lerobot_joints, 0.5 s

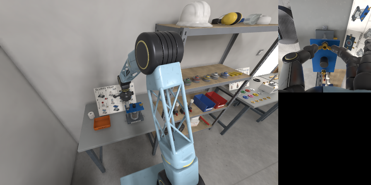R joints -8 25 2 108 -1 47 11, 669 105 1005, 0 0 -100, 100 -1 0, 34, tips 0 -30 175, 30 114 165, 0 28 177, -30 114 165. Torso joints 492. Camera 23 179 1656, 76 -22 -61, -28 -96 0
{"j1.pos": -7.8, "j2.pos": 25.2, "j3.pos": 2.5, "j4.pos": 107.9, "j5.pos": -1.5, "j6.pos": 46.8, "j7.pos": 11.4, "grip.pos": 22, "thumb_x.pos": 0.0, "thumb_y.pos": -29.8, "thumb_z.pos": 175.0, "index_x.pos": 30.3, "index_y.pos": 114.5, "index_z.pos": 165.4, "middle_x.pos": 0.0, "middle_y.pos": 27.8, "middle_z.pos": 177.3, "ring_x.pos": -30.3, "ring_y.pos": 114.5, "ring_z.pos": 165.4, "t1.pos": 491.8}

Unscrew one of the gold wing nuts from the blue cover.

{"j1.pos": -6.0, "j2.pos": 24.3, "j3.pos": 2.3, "j4.pos": 108.1, "j5.pos": -1.4, "j6.pos": 47.6, "j7.pos": 8.9, "grip.pos": 13, "thumb_x.pos": 0.0, "thumb_y.pos": -22.5, "thumb_z.pos": 173.2, "index_x.pos": 30.3, "index_y.pos": 102.6, "index_z.pos": 172.6, "middle_x.pos": 0.0, "middle_y.pos": 15.0, "middle_z.pos": 174.0, "ring_x.pos": -30.3, "ring_y.pos": 103.1, "ring_z.pos": 172.7, "t1.pos": 491.7}
